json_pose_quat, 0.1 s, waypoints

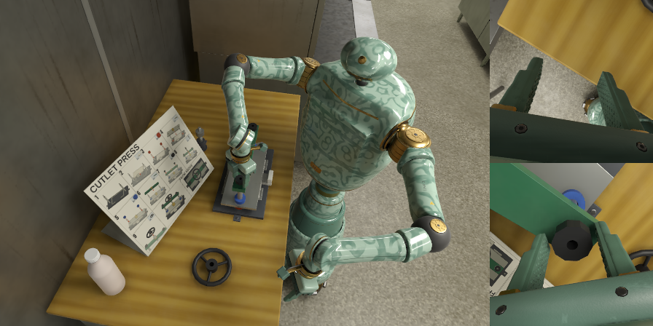R 475 -70 1127, 0 1 -100, -8 100 1, 49. L 586 319 1119, 32 -14 -94, -42 -91 -1, 58. Base. Camera 898 514 2051, -39 -52 -76, -82 57 3
{"right": {"position": [0.475, -0.070, 1.127], "rotation": [0.001, 0.040, -0.999, -0.005], "gripper": 0.049}, "left": {"position": [0.586, 0.319, 1.119], "rotation": [0.035, 0.961, -0.212, 0.173], "gripper": 0.058}, "base": [0.000, 0.000, 0.000]}

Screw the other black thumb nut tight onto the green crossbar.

{"right": {"position": [0.475, -0.070, 1.126], "rotation": [0.002, 0.079, -0.997, -0.004]}, "left": {"position": [0.586, 0.318, 1.119], "rotation": [0.036, 0.960, -0.216, 0.174]}}
